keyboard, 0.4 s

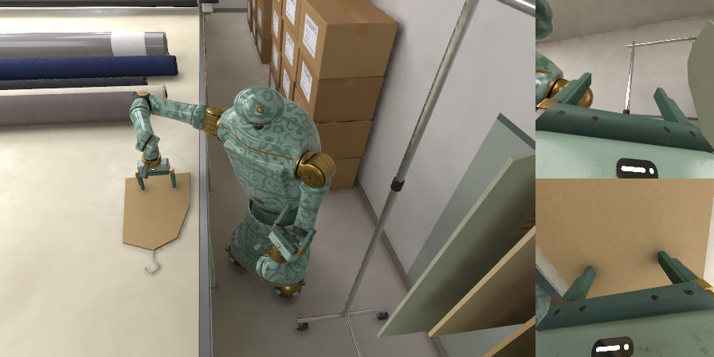R -399 941 973, 0 100 0, -99 0 -15, 110. L 130 791 683, 41 -87 26, 54 -1 -84, 110. Camera 961, 3 67 74, 100 -4 0

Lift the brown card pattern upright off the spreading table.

R> d3 r19 s15 x5
